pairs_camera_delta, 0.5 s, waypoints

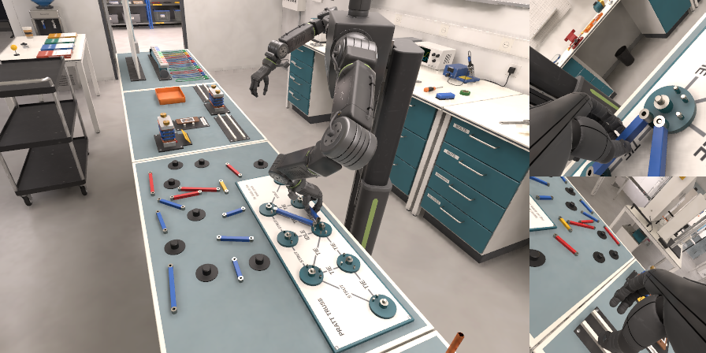R -21 -370 1488, -3 83 55, -83 29 -48, 31, tips 13 17 105, 20 61 106, 5 61 105, -9 34 55, -18 33 50. L 152 112 1100, 1 81 58, -97 15 -20, 6, tips 14 -34 105, 18 -54 106, 2 -52 106, -8 -34 56, -18 -33 50. Base. Camera 737, 3 -83 -55

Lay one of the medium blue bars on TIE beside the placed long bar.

R: position x=+0 y=+0 z=+0 grip=-1 thumb thumb_x=+0 thumb_y=-1 thumb_z=+0 index index_x=+0 index_y=+0 index_z=+0 middle middle_x=+0 middle_y=+0 middle_z=+0 ring ring_x=+0 ring_y=+0 ring_z=+0 little little_x=+0 little_y=+0 little_z=+0 | L: position x=+0 y=+8 z=+6 rotation rx=+0.0 ry=-0.1 rz=+0.0 grip=-6 thumb thumb_x=-3 thumb_y=-2 thumb_z=-1 index index_x=+0 index_y=+8 index_z=-2 middle middle_x=+1 middle_y=+7 middle_z=-3 ring ring_x=+0 ring_y=+0 ring_z=+0 little little_x=+0 little_y=+0 little_z=+0 | base forward=+0 left=+0 turn_left=+0.0
